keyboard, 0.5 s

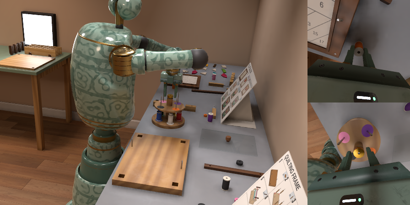R 127 619 1638, 1 100 -1, 98 -1 -22, 44. L 191 732 2183, -1 100 0, 4 0 -100, 25. Base. Camera 778, 2 38 93, 100 -6 0

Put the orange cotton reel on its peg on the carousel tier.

R> k1 q59 j1 L> x3
